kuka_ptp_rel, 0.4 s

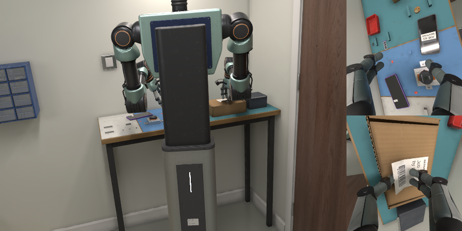R joints 16 4 93 9 -91 -17, 572 -236 92, 32 10 -94, 90 29 33, 28, tips 0 -26 145, 12 19 146, -12 18 146. L joints 7 -1 109 21 -94 1, 520 146 131, 35 -37 -86, -93 0 -37, 90, tips 0 55 145, 12 -53 147, -12 -53 147. Torso joints 837. Base. Camera -1322 -21 639, 95 6 -32, 3 -100 -8

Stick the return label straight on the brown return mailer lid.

R: PTP_REL {A1 11.62, A2 -3.33, A3 -16.16, A4 -8.06, A5 -10.62, A6 -0.95}
R: GRIP(22.9)
R: SET_thumb({thumb_x 0.0, thumb_y 6.0, thumb_z -0.2})
L: PTP_REL {A1 -0.03, A2 0.00, A3 0.06, A4 0.00, A5 -0.01, A6 0.00}
L: GRIP(90.5)
